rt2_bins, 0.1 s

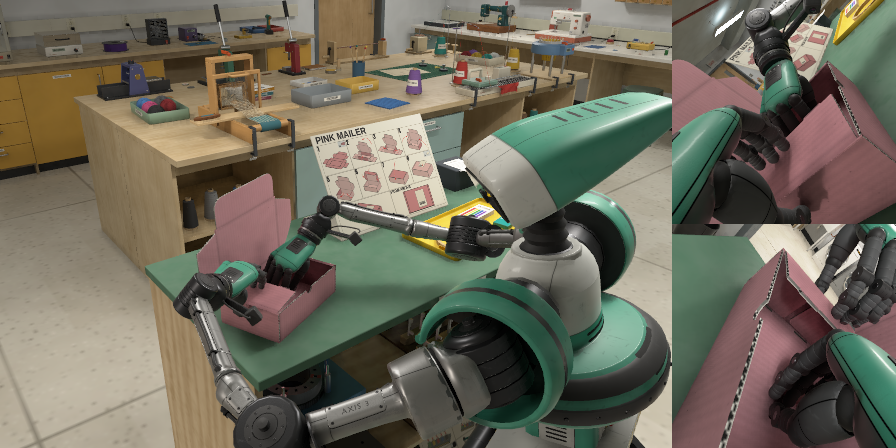R 616 -25 18, 18 16 -97, 0 99 17, 2, tips 14 40 123, 21 56 126, 4 57 125, -12 57 122, -28 59 110. L 608 98 76, 29 -44 -85, -9 87 -48, 53, tips 15 -14 125, 21 -85 125, 4 -80 125, -13 -80 122, -28 -82 110. Base. Camera -133 835 734, 52 -74 -43, -82 -58 0

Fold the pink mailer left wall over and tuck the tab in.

0 128 128 128 128 128 128 198 128 128 128 128 128 128 128 128 128 128 128 128 128 128 128 128 127 127 129 127 128 145 129 120 126 128 133 127 128 131 127 128 128 128 128 129 128 128 128 128
